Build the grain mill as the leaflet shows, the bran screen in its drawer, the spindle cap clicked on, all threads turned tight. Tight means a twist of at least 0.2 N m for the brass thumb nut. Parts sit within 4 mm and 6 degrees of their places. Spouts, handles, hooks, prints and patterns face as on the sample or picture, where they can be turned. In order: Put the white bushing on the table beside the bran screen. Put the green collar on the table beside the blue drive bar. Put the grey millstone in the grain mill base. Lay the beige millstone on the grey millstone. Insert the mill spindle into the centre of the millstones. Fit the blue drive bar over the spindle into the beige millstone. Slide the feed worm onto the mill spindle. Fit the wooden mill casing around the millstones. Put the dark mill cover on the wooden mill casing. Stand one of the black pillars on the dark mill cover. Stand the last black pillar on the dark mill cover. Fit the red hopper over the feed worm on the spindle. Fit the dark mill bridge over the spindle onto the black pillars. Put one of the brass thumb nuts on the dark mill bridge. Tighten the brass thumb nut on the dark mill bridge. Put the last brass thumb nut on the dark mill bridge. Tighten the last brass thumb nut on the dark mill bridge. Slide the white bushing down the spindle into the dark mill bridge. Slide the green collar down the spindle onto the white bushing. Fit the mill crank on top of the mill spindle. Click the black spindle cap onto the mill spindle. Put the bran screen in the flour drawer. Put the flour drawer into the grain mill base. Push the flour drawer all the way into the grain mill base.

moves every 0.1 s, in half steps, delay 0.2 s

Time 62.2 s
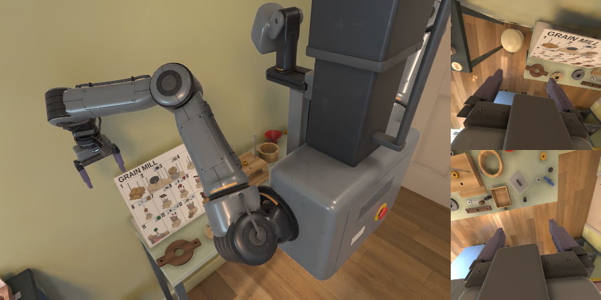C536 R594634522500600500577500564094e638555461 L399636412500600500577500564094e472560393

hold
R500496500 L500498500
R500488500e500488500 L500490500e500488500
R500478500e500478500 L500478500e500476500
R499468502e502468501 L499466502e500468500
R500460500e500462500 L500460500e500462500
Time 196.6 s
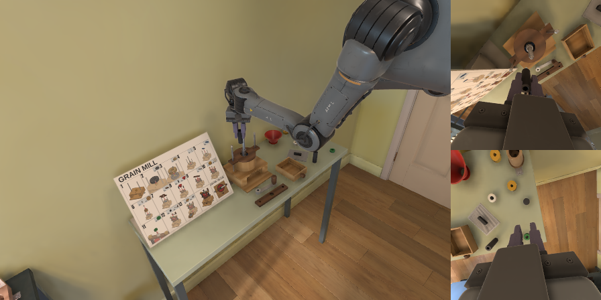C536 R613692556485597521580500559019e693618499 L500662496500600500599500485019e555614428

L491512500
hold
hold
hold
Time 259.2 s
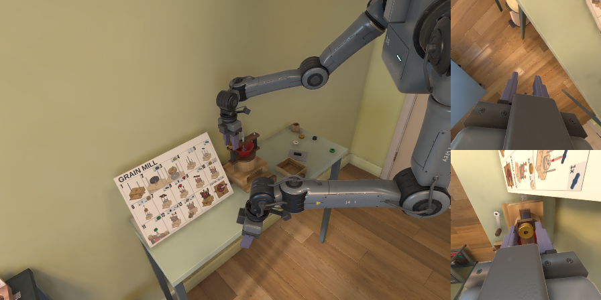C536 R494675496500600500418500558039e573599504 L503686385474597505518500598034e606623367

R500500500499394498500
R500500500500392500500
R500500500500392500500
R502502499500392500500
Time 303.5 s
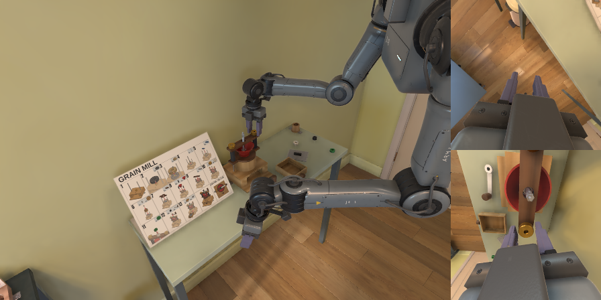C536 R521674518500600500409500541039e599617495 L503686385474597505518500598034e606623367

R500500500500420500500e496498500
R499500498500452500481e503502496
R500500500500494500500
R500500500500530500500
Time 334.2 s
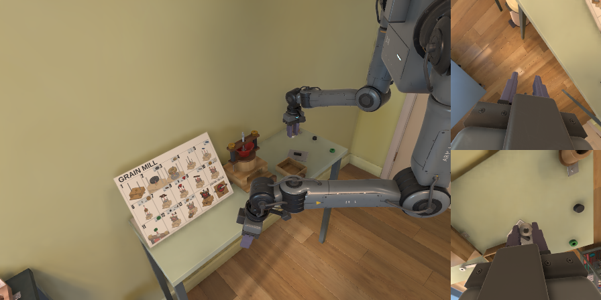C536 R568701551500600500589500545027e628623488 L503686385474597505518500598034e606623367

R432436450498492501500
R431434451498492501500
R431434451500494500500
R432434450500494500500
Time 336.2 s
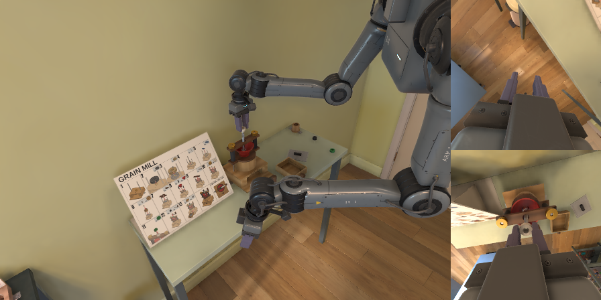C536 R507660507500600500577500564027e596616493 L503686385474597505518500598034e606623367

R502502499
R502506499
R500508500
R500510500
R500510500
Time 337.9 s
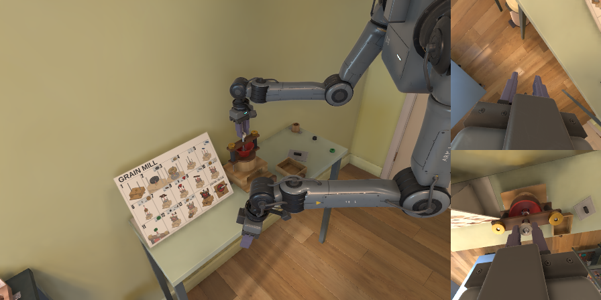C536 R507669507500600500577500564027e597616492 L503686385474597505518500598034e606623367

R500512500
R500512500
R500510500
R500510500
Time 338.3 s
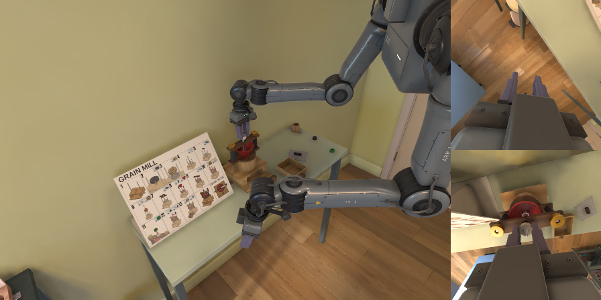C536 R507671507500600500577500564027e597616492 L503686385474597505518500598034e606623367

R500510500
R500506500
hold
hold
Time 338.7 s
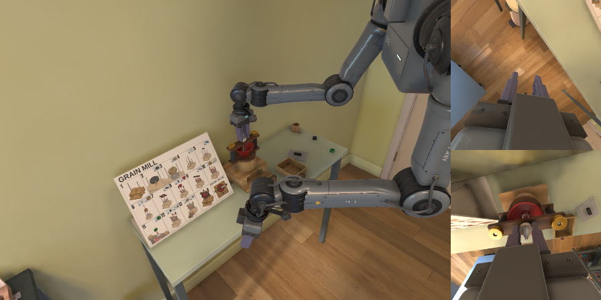C536 R507673507500600500577500564026e597616492 L503686385474597505518500598034e606623367

R502508499
R502512499
R504516498
R504520498
R506522499
R506524499
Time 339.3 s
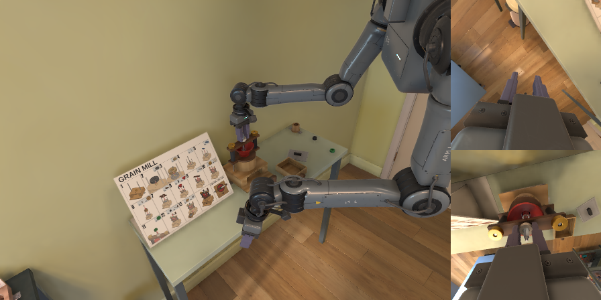C536 R507674507500600500577500564026e597616492 L503686385474597505518500598034e606623367

hold
hold
hold
R506522499
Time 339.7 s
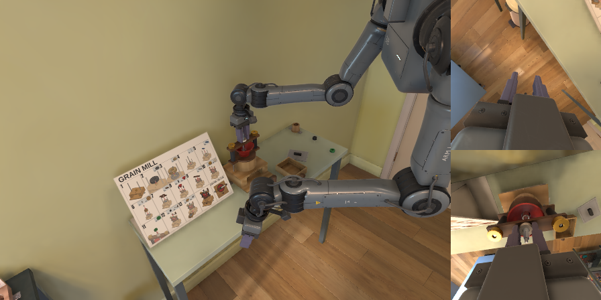C536 R507675507500600500577500564026e597616491 L503686385474597505518500598034e606623367

R508526498
R508528498
R510530497
R510534497
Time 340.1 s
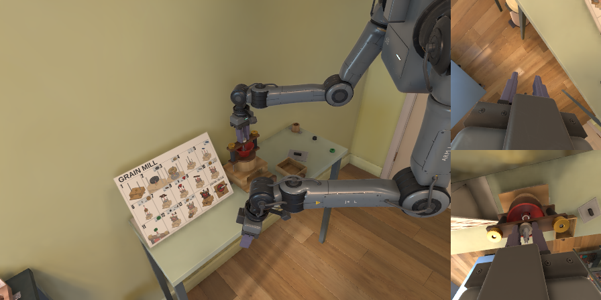C536 R507675507500600500577500564026e597616491 L503686385474597505518500598034e606623367

R511536499
R511538499
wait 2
R508528498
R506516499
R504506498
R502498499
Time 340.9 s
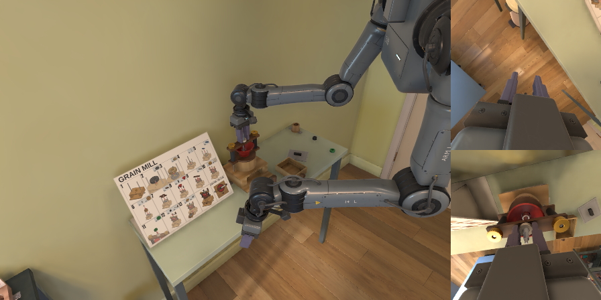C536 R507675507500600500577500564026e597616491 L503686385474597505518500598034e606623367

R500496500
hold
hold
R500498500
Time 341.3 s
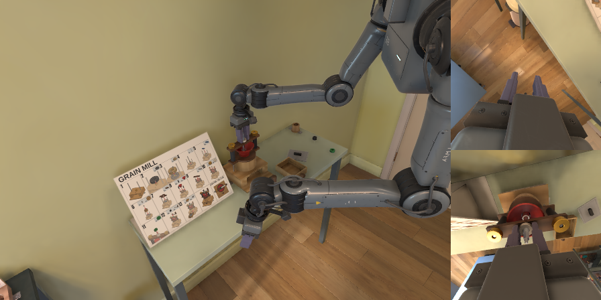C536 R507675507500600500577500564026e597616492 L503686385474597505518500598034e606623367

hold
R500500500
hold
hold
R500500500500500500515
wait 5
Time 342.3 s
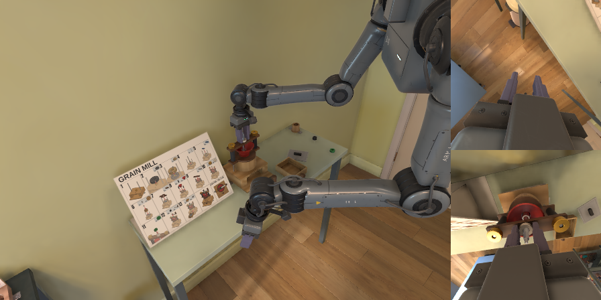C536 R507675507500600500577500564042e597616492 L503686385474597505518500598034e606623367

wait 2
R511494487
R524486473
R544486467500498500500
R561486470500494500505
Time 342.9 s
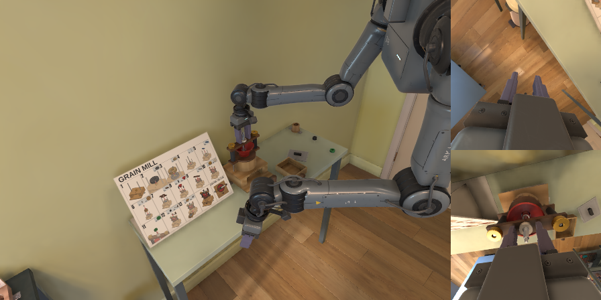C536 R509674505500600500577500564041e600617491 L503686385474597505518500598034e606623367

R584494480499488498500
R601504494499484498500
R606518507500484500500
R603530519500484500500
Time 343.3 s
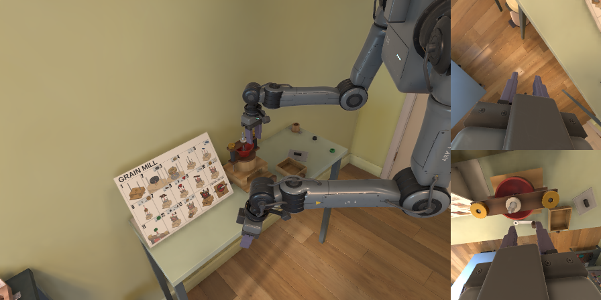C536 R524672500500600500572500569045e617622489 L503686385474597505518500598034e606623367

R593542534500486500500
R586550542500490500500
R584554546500492500500
R582556547500490500500
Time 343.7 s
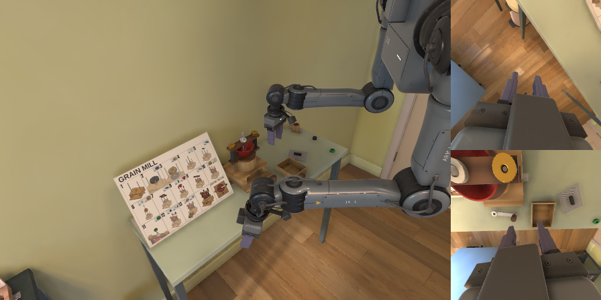C536 R546679505499600500564500577046e637623485 L503686385475597505518500598034e606623367

R581558545501490497500
R581556545502490499500
R582554547500490500500
R582556547500490500500e526492481
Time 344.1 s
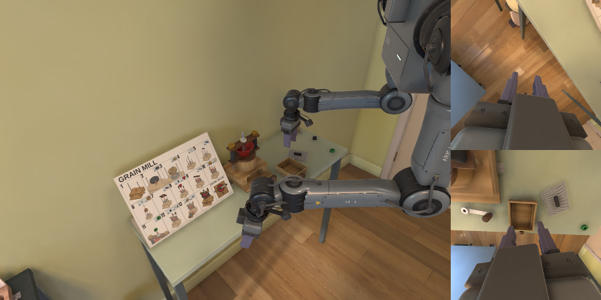C536 R565691515500600500558500581046e648621478 L503686385475597505518500598034e606623367

R582554547500490500500
R586552547500490500500
R588546541500490500500
R592536541502488499500
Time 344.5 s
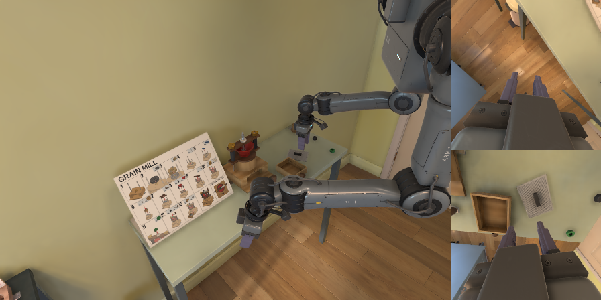C536 R583704526500600500552500586046e652620474 L503686385474597505518500598034e606623367

R599524540502486499500
R601516536500484500500
R596512530500484500500
R582510526500486500500
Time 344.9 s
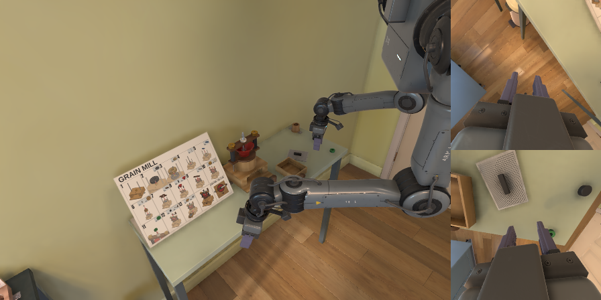C536 R605711535500600500543500590046e658618473 L503686385475597505518500598034e606623367

R555516518500492500500
R528520510500496500500
R509514504
hold
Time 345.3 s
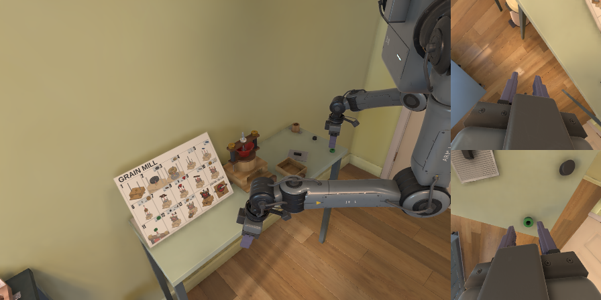C536 R620714540500600500535500594046e661617475 L503686385475597505518500598034e606623367

hold
R499500498
hold
hold
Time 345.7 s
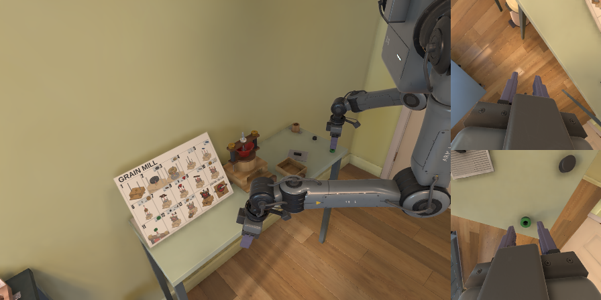C536 R620715540500600500534500594046e662617475 L503686385474597505518500598034e606623367

R500512500
R500522500
R500528500
R500532500
R500528500
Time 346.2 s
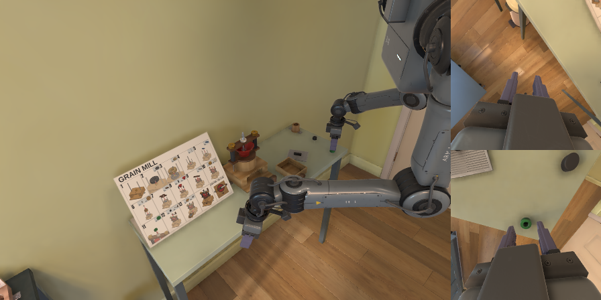C536 R621719540500600500534500594046e662617477 L503686385474597505518500598034e606623367

R500522500
R500512500
hold
hold
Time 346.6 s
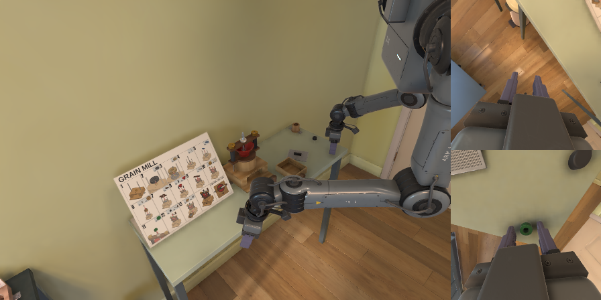C536 R621724540500600500534500594046e661617480 L503686385474597505518500598034e606623367

R500500500502500499468
hold
R500500500500500500500
hold
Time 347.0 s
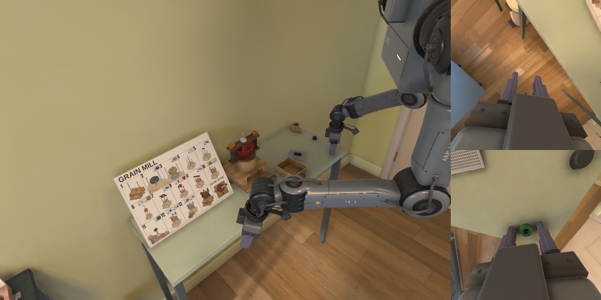C536 R621724540500600501534499594046e661617480 L503686385474597505518500598034e606623367

hold
hold
hold
hold
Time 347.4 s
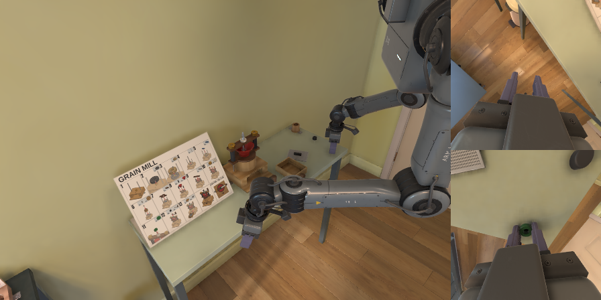C536 R621724540500600500534500594025e661617480 L503686385474597505518500598034e606623367

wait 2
R499484498
R496464497
R487450493
R473442487
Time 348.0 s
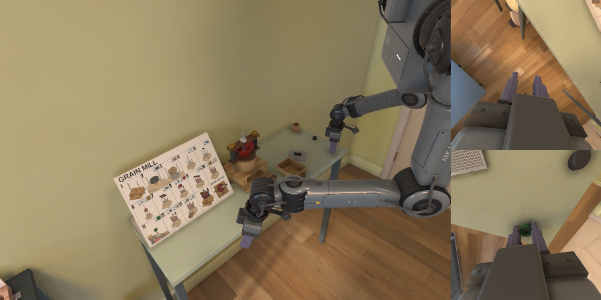C536 R620720540500600501534499594025e662617478 L503686385474597505518500598034e606623367

R447444476
R423450466
R412452463
R412452463
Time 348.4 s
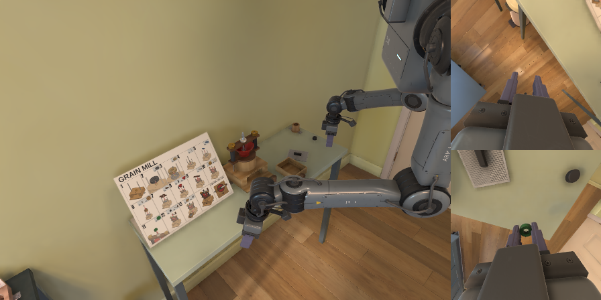C536 R609708534500600500534500594025e660617472 L503686385474597505518500598034e606623367

R411452461
R411452461
R411454461
R412454463
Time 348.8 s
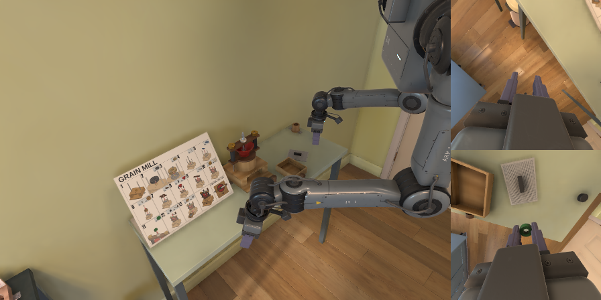C536 R589697526500600501534499594025e656618472 L503686385474597505518500598034e606623367

R412452463
R409452462
R411454461
R411454461
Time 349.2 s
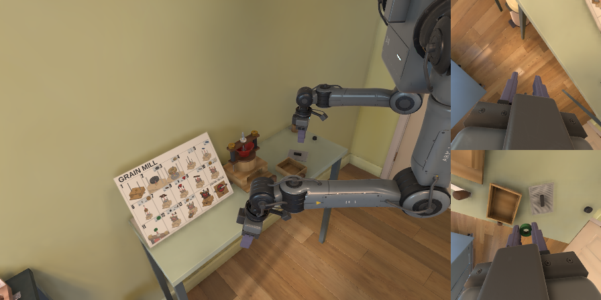C536 R570687518500600501534499594025e649621477 L503686385474597505518500598034e606623367

R411452461
R411452461
R412452463
R412454463
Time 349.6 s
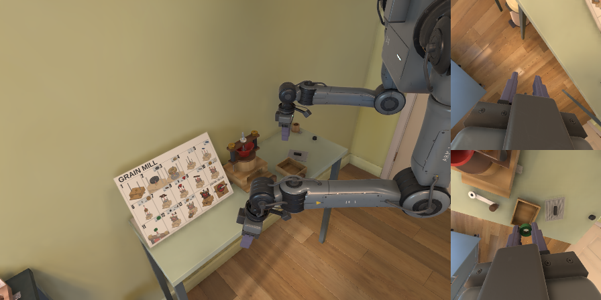C536 R550676509500600501534499594025e636623482 L503686385474597505518500598034e606623367

R411452461
R410454464498500501500
R407460479
R404468499
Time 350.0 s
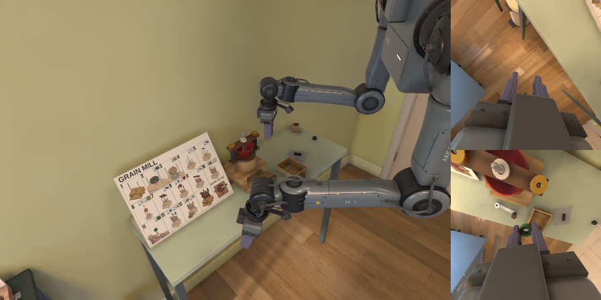C536 R530666501500600500534500594025e618622485 L503686385474597505518500598034e606623367

R412480522
R427494537
R452506533
R475512520
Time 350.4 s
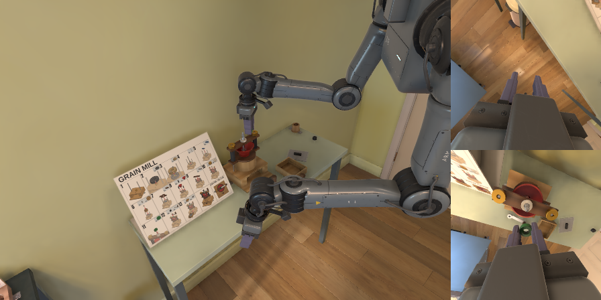C536 R511661504500600500534500594025e599617489 L503686385474597505518500598034e606623367

R491512509
hold
hold
hold
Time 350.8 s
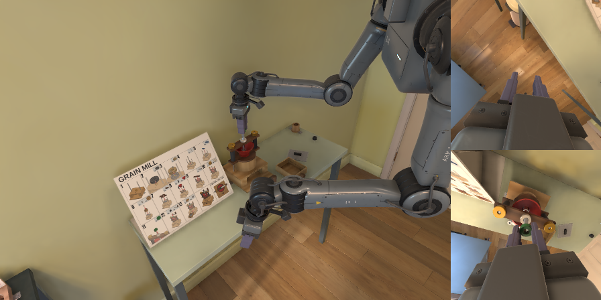C536 R507663507500600500534500594025e596616491 L503686385474597505518500598034e606623367

R500500500
hold
R499502498
R499506498
R500510500
R500512500
R500512500
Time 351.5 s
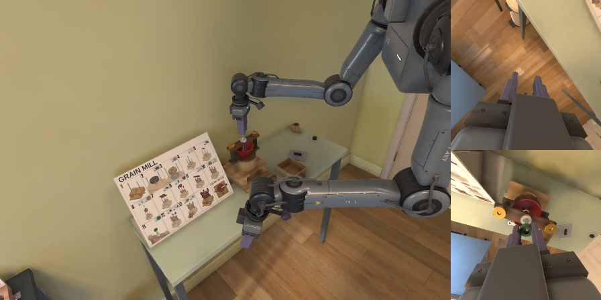C536 R507664507500600500534500594025e596616491 L503686385474597505518500598034e606623367

R500510500
R500510500
R500512500
R500512500
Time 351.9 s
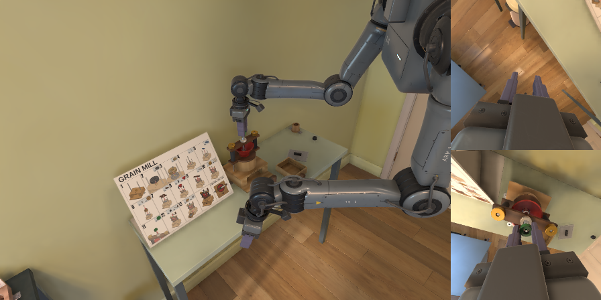C536 R507667507500600500534500594025e596616491 L503686385474597505518500598034e606623367

R500512500
R500510500
R500510500
R500512500
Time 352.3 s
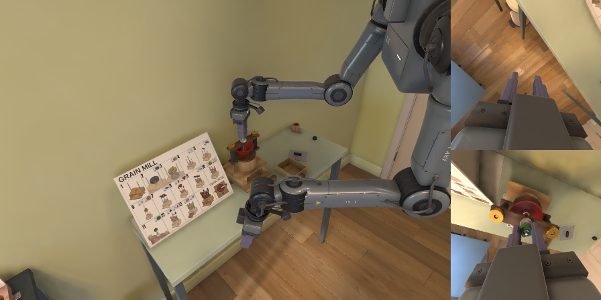C536 R507669507500600500534500594025e596616492 L503686385474597505518500598034e606623367

R500512500
R500510500
R500510500
R500508500
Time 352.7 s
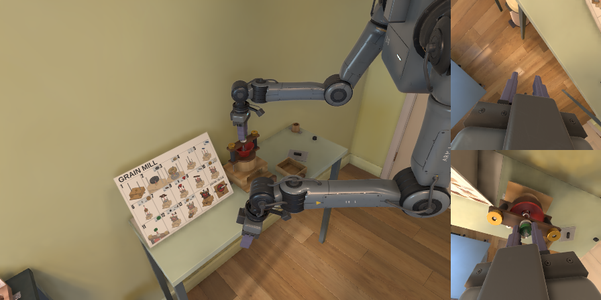C536 R507672507500600500534500594025e596616492 L503686385474597505518500598034e606623367

hold
hold
R500500500500500500515
hold
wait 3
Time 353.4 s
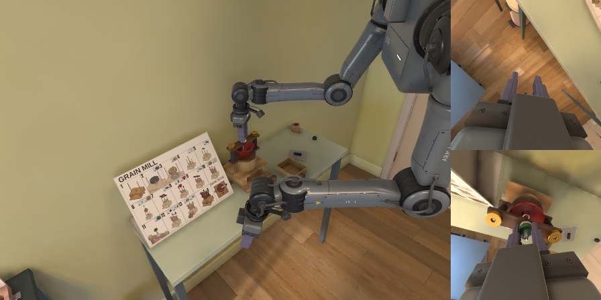C536 R507673507500600500534500594025e597616492 L503686385474597505518500598034e606623367

hold
hold
hold
R515494494
R532486487
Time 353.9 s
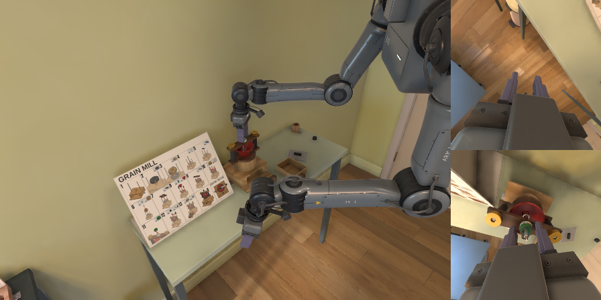C536 R507673507500600500534500594040e597616492 L503686385474597505518500598034e606623367

R552486479500496500500
R562490471500490500490
R565500465502482499500
R559510462502476499500
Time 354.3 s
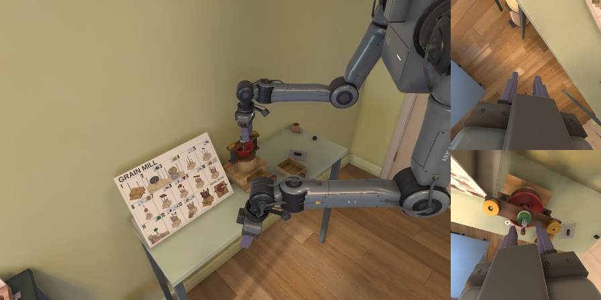C536 R516670504500600500532500595040e607620489 L503686385474597505518500598034e606623367

R537522464499474498500
R512530464497474499500
R489540458500470500500
R477552453500466500500
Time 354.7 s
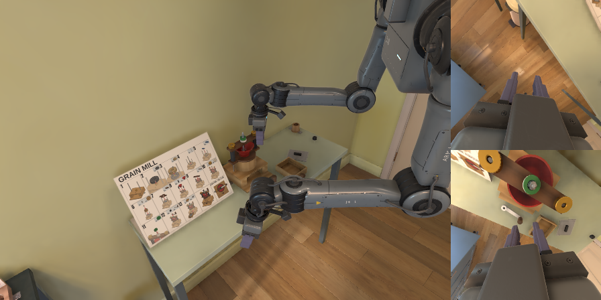C536 R526674495500600500514500599030e616622486 L503686385475597505518500598034e606623367

R477552458500466500500
R485550463500468500500
R490552464500468500500
R493558465498464501500
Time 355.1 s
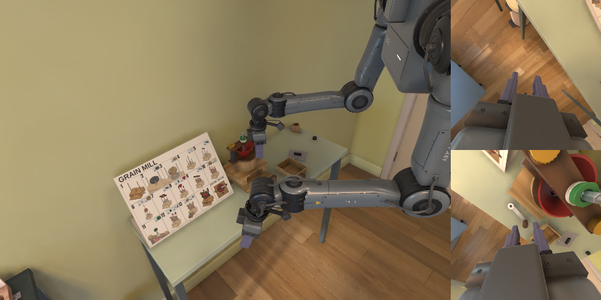C536 R522684486500600501489499599030e611621488 L503686385474597505518500598034e606623367

R493560465498462501500
R495558466500464500500
R496552471500468500500
R498544479498474501500
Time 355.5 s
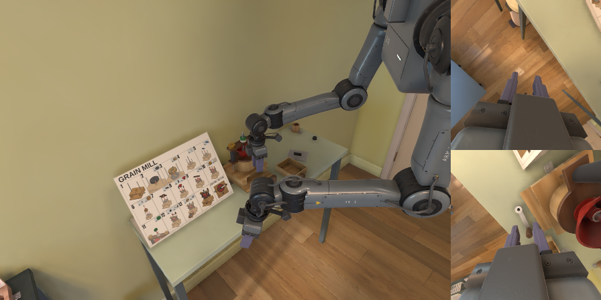C536 R520697478500600500462500593030e605619490 L503686385474597505518500598034e606623367

R498534488498486501500
R499528494500496500500
R499516498
R500504500
